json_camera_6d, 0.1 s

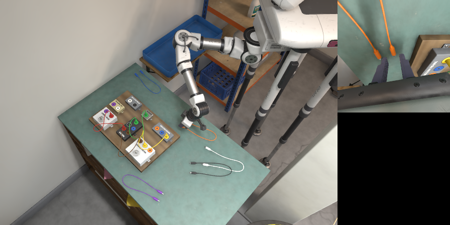R 76 59 1560, -36 33 87, -50 72 -48, 28. Base. Camera 1385, 2 -54 -84
{"arm": {"position": [0.076, 0.059, 1.560], "rotation": [0.789, 0.608, 0.092, -0.500, 0.721, -0.479], "gripper": 0.028}, "base": [0.000, 0.000, 0.000]}

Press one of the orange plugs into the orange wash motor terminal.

{"arm": {"position": [0.077, 0.060, 1.561], "rotation": [0.770, 0.624, 0.132, -0.500, 0.719, -0.482], "gripper": 0.028}, "base": [0.000, 0.000, 0.000]}
